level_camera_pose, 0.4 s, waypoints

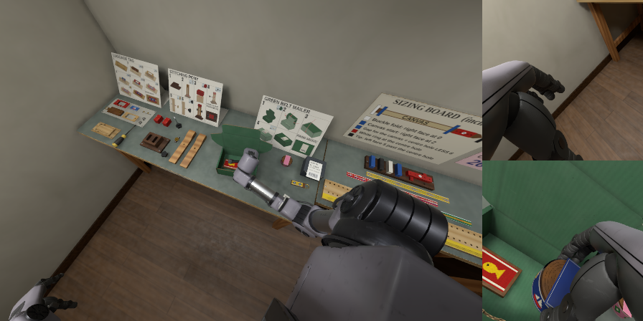R 27 800 421, -6 100 1, 22 0 98, 63, tips 15 8 125, 24 85 125, 5 88 125, -14 82 122, -35 81 109. L -602 694 -137, 0 100 0, 79 0 -61, 96, tips 15 12 123, 26 -105 124, 5 -106 125, -16 -106 122, -40 -102 103. Base. Head -52 62. Camera 1802, 0 88 47, 100 0 0
R507700355494600501522500598063t500500500i500500500m500500500r500500500l500500500 L350673216500600500579500439096t500500500i500500500m500500500r500500500l500500500 B500500500 E500500

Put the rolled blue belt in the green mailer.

R505706359493600502522500598049t501521498i499488499m500491499r500498500
